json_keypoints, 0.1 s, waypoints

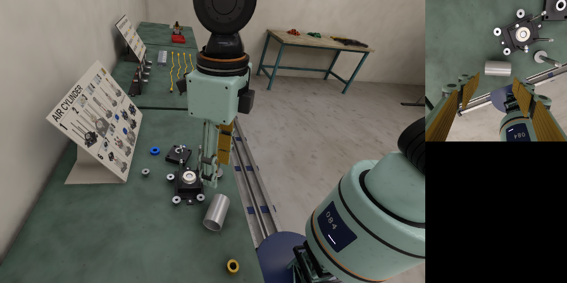R 555 -72 1069, -10 6 -99, -53 -85 0, 74. Camera 660 254 1433, -19 -74 -64, -98 14 12
{"arm": {"points": [566.7, -79.2, 1188.1, 580.2, -31.8, 1069.0, 530.0, -111.5, 1068.8]}}

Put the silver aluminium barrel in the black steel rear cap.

{"arm": {"points": [557.2, -97.8, 1174.0, 582.0, -50.4, 1056.7, 505.0, -104.7, 1056.3]}}
